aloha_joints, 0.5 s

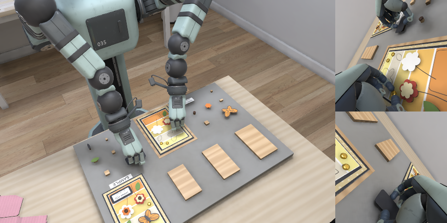R joints 133 1 21 108 21 11 5, 547 -120 823, 0 0 -100, 100 -1 0, 14, tips 14 20 90, 14 56 91, 5 37 58, -8 35 52. L joints 123 19 43 114 27 15 -32, 496 48 819, -1 0 -100, -87 50 0, 4, tips 14 -26 90, 16 -48 91, 5 -37 58, -8 -35 51. Torso joints 628. Base. Camera 1006 -243 1516, -61 32 -73, 51 86 -5
[2.149, 0.333, 0.754, 1.983, 0.479, 0.268, -0.559, 0.05, 0.014, -0.026, 0.090, 0.016, -0.048, 0.091, 0.005, -0.037, 0.058, -0.008, -0.035, 0.051, 2.322, 0.025, 0.360, 1.887, 0.369, 0.194, 0.096, 0.17, 0.014, 0.020, 0.090, 0.014, 0.056, 0.091, 0.005, 0.037, 0.058, -0.008, 0.035, 0.052, 0.628, 0.000, 0.000, 0.000]

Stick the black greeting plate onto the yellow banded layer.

[2.196, 0.349, 0.761, 2.004, 0.498, 0.235, -0.546, 0.09, 0.014, -0.025, 0.090, 0.015, -0.052, 0.092, 0.005, -0.037, 0.058, -0.008, -0.035, 0.051, 2.400, 0.009, 0.400, 1.939, 0.401, 0.160, 0.143, 0.13, 0.014, 0.022, 0.089, 0.014, 0.053, 0.090, 0.005, 0.037, 0.058, -0.008, 0.035, 0.051, 0.628, 0.000, 0.000, 0.000]
